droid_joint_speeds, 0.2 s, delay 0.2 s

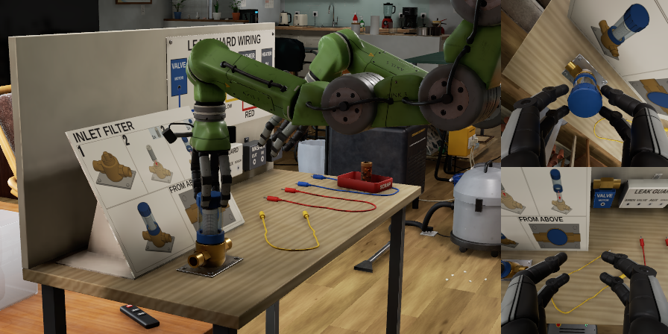R joints -12 -26 81 59 146 96 -110, 597 -114 199, 57 2 -82, 4 -100 0, 50, tips 18 -33 147, 18 33 147, -18 32 146, -18 -33 146. L joints -5 16 54 36 130 134 -92, 598 156 139, 0 0 -100, 69 -72 0, 47, tips 19 31 147, 18 -31 147, -18 -32 146, -18 31 146. Torso joints 784. Base. Camera -163 1387 511, 47 -86 -21, -88 -48 0

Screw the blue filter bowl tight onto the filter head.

[0.00, 0.00, 0.00, 0.00, 0.00, 0.00, 0.00, 0.60, 0.000, 0.000, 0.000, 0.000, 0.000, 0.000, 0.000, 0.000, 0.000, 0.000, 0.000, 0.000, 0.01, 0.09, -0.32, 0.35, -0.15, 0.21, 1.87, 0.63, 0.000, 0.000, 0.000, 0.000, 0.000, 0.000, 0.000, 0.000, 0.000, 0.000, 0.000, 0.000, 0.000, 0.000, 0.000, 0.00]
